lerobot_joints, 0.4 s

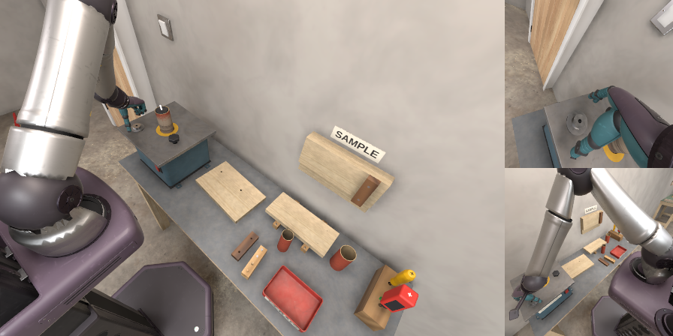R joints -29 54 29 100 68 -28 -70, 427 421 247, 0 0 -100, 83 57 0, 96, tips 15 -12 123, 24 106 124, 6 105 125, -10 40 66, -21 39 59. Torso joints 834. Base. Camera 96 -393 876, 54 35 -76, 61 -79 7
{"j1.pos": -28.8, "j2.pos": 53.8, "j3.pos": 28.8, "j4.pos": 100.3, "j5.pos": 67.7, "j6.pos": -27.6, "j7.pos": -70.1, "grip.pos": 100, "thumb_x.pos": 15.4, "thumb_y.pos": -11.7, "thumb_z.pos": 123.2, "index_x.pos": 23.7, "index_y.pos": 105.6, "index_z.pos": 124.4, "middle_x.pos": 6.2, "middle_y.pos": 105.2, "middle_z.pos": 125.4, "ring_x.pos": -9.9, "ring_y.pos": 40.2, "ring_z.pos": 65.8, "little_x.pos": -21.3, "little_y.pos": 39.3, "little_z.pos": 59.2, "t1.pos": 833.9, "forward.pos": 0.0, "left.pos": 0.0, "turn_left.pos": 0.0}

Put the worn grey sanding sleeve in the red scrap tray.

{"j1.pos": -27.0, "j2.pos": 51.4, "j3.pos": 31.0, "j4.pos": 103.7, "j5.pos": 64.2, "j6.pos": -32.0, "j7.pos": -59.3, "grip.pos": 83, "thumb_x.pos": 14.8, "thumb_y.pos": -1.1, "thumb_z.pos": 124.3, "index_x.pos": 23.7, "index_y.pos": 93.0, "index_z.pos": 125.6, "middle_x.pos": 6.2, "middle_y.pos": 93.0, "middle_z.pos": 125.2, "ring_x.pos": -9.9, "ring_y.pos": 40.2, "ring_z.pos": 66.0, "little_x.pos": -21.3, "little_y.pos": 39.3, "little_z.pos": 59.5, "t1.pos": 834.0, "forward.pos": 0.0, "left.pos": -0.1, "turn_left.pos": 0.0}
